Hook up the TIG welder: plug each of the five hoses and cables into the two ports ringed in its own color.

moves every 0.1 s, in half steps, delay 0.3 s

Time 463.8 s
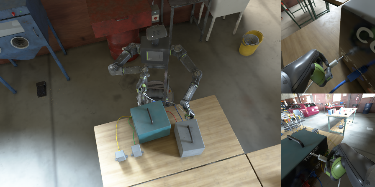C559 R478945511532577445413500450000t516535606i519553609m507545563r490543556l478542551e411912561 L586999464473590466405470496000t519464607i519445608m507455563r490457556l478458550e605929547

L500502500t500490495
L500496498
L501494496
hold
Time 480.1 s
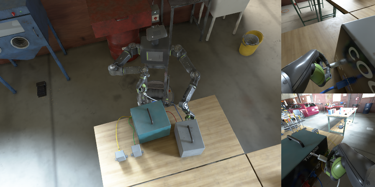C559 R478945511532577445413500450000t516535606i519553609m507545563r490543556l478542551e411913561 L587995457482585450406470484000t516463607i518445609m507456564r490458557l478459551e601929545

Lt500504500i499496500m500500504r500500502
hold
Li500501500r500500502
hold
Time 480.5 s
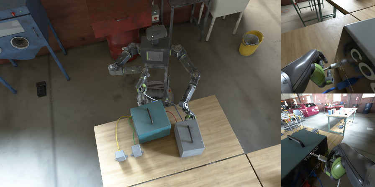C559 R479945511532577445413500450000t516535606i519553609m507545563r490543556l478542551e411913561 L588995458482584449406470483016t517475607i517431608m507457571r490459563l479461559e601929545

Lr500501501
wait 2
R498510502502502500500 L502478513
R498526500504506501500 L502456523
R498548500508510501500 L506432536498506500500e543462520
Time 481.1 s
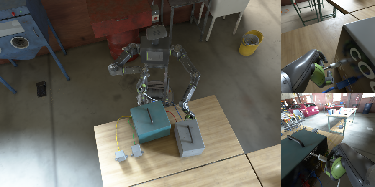C559 R479945511532577445413500450000t516535606i519553609m507545563r490543556l478542551e411913561 L587995457482584450406470484015t517475606i517432608m507456574r490460566l478461559e601929545

R496566497512514500500 L508418546500512500500
R496574497514514501500 L510412555500516500500
R496574497514514503500e518534489 L507416560500520500500t499506500i499494500
R496574497512514502500e520530490 L507418562500524500500t498514507i498483510
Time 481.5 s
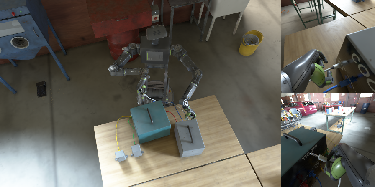C559 R478951511529579446411501454000t516535606i519553609m507545563r490543556l478542551e412916559 L588987462481584449406470485015t517475606i517432608m507456574r490460566l478461559e607924548

R496574499508512501500t502510495i502490494 L507422562502526500500t499517515i498481518
R496574499506508501500 L506430556502526500500t501515516
R496574499506508501500 L503440547500522500500t500508510i500494506
R499572496506508501500e519536497 L502456535500516500500t500504504
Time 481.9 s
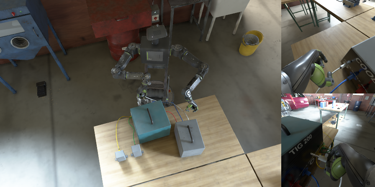C559 R478968509523584451407505464000t516535606i519553609m507545563r490543556l478542551e417923557 L589969474474584452405470499025t516481608i516424611m507456574r490460566l478461559e621917558

R500570490504506501500e523532496 L500468524500512500500
R501560484502504500500e521526496 L499482514t500502500
R503546482502502500500t502512494i502488492 Lt499501500
R503530486t503514493i503486491 L498496502
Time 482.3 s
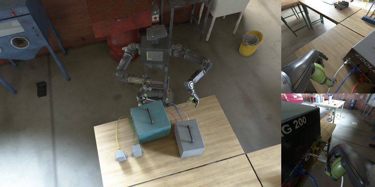C559 R477984509519587454405505470000t516535606i519553609m507545563r490543556l478542551e420932557 L590957484467584457406470514048t516496624i515409626m507456574r490460566l478461559e629913568

R502520490t502513493i502487491
R499510496t502509495i502491494m500500499
hold
hold
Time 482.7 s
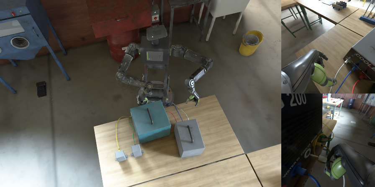C559 R478996505518588455404505472000t517536606i519553609m507545563r490543556l478542551e424937556 L590955486466584458406470517049t515497625i515409626m507456574r490460566l478461559e630913570

hold
hold
hold
hold
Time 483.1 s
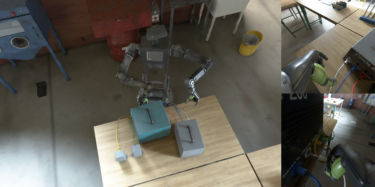C559 R478997504518587455404505472000t517535606i519553608m507545562r490543556l478542551e425938556 L590955486466584458406470517049t515497625i515409626m507456574r490460566l478461559e630913570

R497496504
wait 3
R496504497504504501500
R493512493508506501500
R494516491510506502500
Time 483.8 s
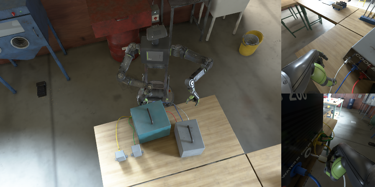C559 R478997504518587455404505472000t517535606i519553608m507545562r490543556l478542551e424938556 L590955486466584458406470517049t515497625i515409626m507456574r490460566l478461559e630913570

R495516493510508502500
R495514493508508501500
R493514493508508501500
R496508497506504501500
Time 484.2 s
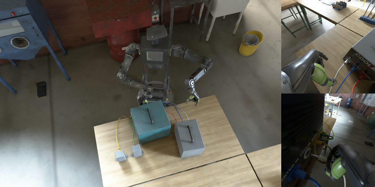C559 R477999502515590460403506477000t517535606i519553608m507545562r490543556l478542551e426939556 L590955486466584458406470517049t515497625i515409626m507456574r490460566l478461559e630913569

R498502502
hold
hold
hold
